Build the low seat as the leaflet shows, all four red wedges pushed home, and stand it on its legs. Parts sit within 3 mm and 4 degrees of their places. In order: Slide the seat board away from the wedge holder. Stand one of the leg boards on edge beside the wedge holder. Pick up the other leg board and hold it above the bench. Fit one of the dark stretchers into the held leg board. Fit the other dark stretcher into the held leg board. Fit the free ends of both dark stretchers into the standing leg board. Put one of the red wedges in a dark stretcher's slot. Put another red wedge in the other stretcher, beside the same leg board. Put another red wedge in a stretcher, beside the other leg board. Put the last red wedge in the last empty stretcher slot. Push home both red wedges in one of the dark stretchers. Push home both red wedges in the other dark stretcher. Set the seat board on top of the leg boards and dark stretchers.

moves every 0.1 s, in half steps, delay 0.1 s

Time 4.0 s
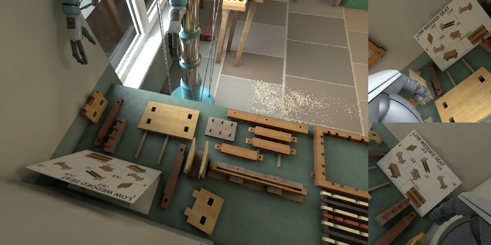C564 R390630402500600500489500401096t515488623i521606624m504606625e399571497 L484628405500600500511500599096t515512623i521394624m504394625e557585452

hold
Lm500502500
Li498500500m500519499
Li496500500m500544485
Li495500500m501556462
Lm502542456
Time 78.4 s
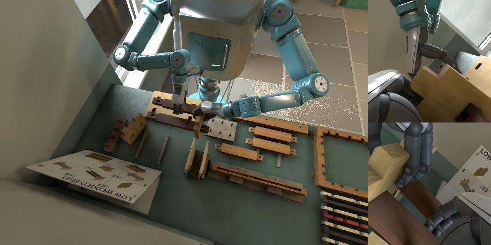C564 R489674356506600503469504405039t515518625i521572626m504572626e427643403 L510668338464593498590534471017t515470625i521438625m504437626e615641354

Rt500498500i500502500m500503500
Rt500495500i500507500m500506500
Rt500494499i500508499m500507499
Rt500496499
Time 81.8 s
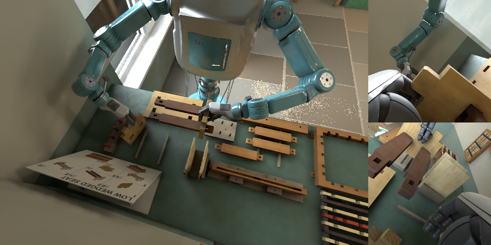C564 R427673340501600500587500450042t515518624i521575625m504575625e407630420 L516670339452588497586546477018t515470625i521438625m504437626e624643361

R499520501
Lt503482494i500508498m500509495
R500500500
hold
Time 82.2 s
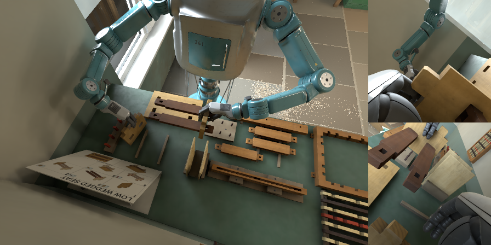C564 R426676340500600500587500451042t515518624i521575625m504575625e408632419 L516670339452588497586546477018t515471625i522438625m504437626e624643361

hold
R500520500
R500542500
R500556500e506516500
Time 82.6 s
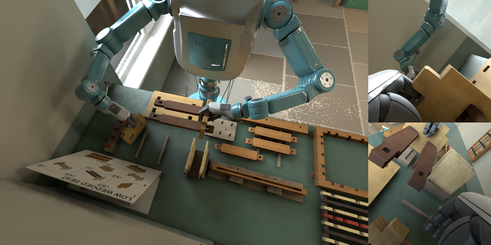C564 R426679340500600500587500451042t515518624i521575625m504575625e408632419 L516670339452588497586546477018t515471625i522438625m504438625e624643361

R500558500
R501554501
R501548501
R499538501
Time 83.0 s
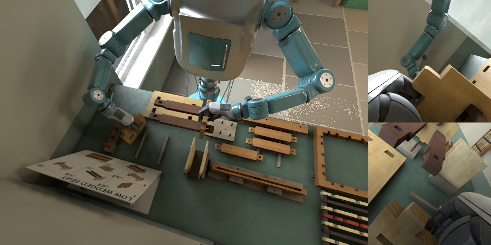C564 R426691340500600500587500451042t515518624i521575625m504575625e410636419 L516670339452588497586546477018t515471625i522438625m504438625e624643361

R500526500
R500514500
hold
hold
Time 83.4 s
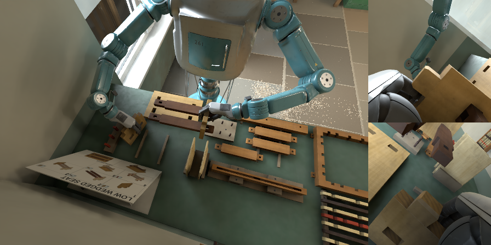C564 R426696340500600500587500451042t515518624i521575625m504575625e412639418 L516670339452588497586546477018t515471625i522438625m504438625e624643361

Rt500503500i500498500m500498500
Rt500505500i500495500m500495500
hold
Rt500505500i500495500m500495500
Rt500504500i500496500m500495500
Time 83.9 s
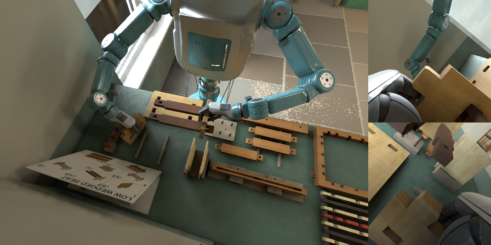C564 R426696340500600500587500451033t515523624i521571625m504571625e412639418 L516670339452588497586546477018t515471625i522438625m504438625e624643361

Rt500504500i500496500m500495500
Rt500504500i500496500m500495500
Rt500504500i500495500m500495500
Rt500505500i500495500m500495500
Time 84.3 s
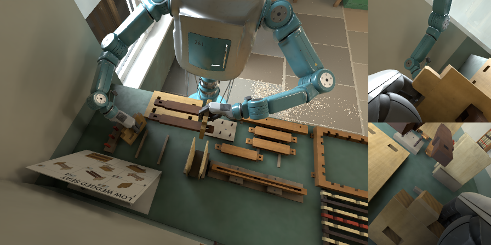C564 R426696340500600500587500451024t516526625i521567625m504565625e412639418 L516670339452588497586546477018t515471625i522438625m504438625e624643361

Rt500505500i500495500m500495500
Rt499505500i500495500m500501500
Rt500501500i500499500m500499500
Rt500507498i500497499m500497499
Rt501513496i499493497m500494498
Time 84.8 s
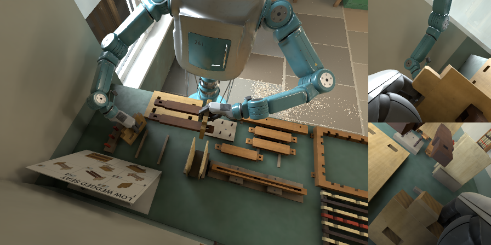C564 R426696340500600500587500451017t515530625i521562626m504562626e412639418 L516670339452588497586546477018t515471625i522438625m504438625e624643361

R500496500t501517494i499490496m500494497
R501470501t501515495
R500438500t501516495i500489497m500493498
R500424500
R500426500
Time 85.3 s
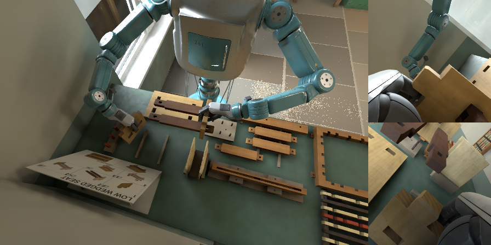C564 R426690340500600500587500451015t516532624i521561625m504562625e410637419 L516670339452588497586546477018t515471625i522438625m504438625e624643361

R501444501
R501462501
R500482500
hold
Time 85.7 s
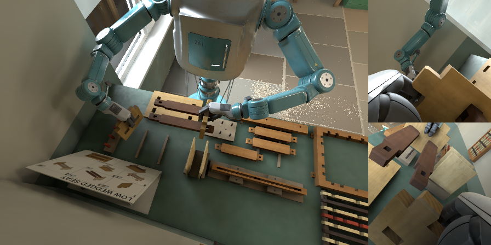C564 R426678340500600500587500451015t515531624i521561626m504561626e408632419 L516670339452588497586546477018t515471625i522438625m504438625e624643361

hold
R513490525499490499500e487492520
R524482551497480500500t501514496i499491497m501494497
R533474571497472500500t501512496i499492497
